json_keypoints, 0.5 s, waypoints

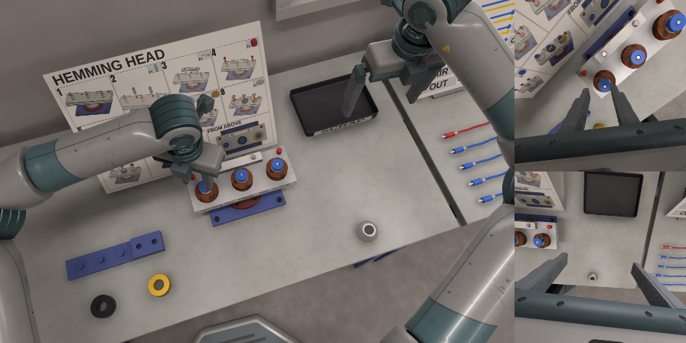R 579 -438 307, 0 0 -100, 0 -100 0, 128. L 553 -43 176, 0 1 -100, -51 -86 0, 42. Base. Camera 233 -95 959, 37 -9 -93, -24 -97 0
{"right": {"points": [579.4, -437.7, 427.1, 579.2, -363.7, 307.1, 579.1, -511.7, 307.1]}, "left": {"points": [553.6, -43.9, 296.2, 537.5, -69.8, 176.1, 568.8, -16.5, 176.3]}, "base": [0.0, 0.0, 0.000]}

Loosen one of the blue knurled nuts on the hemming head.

{"right": {"points": [579.0, -437.3, 427.3, 578.9, -363.3, 307.3, 578.8, -511.3, 307.4]}, "left": {"points": [550.2, -53.3, 291.0, 533.2, -79.0, 171.0, 567.3, -27.5, 171.0]}, "base": [0.0, 0.2, 0.000]}
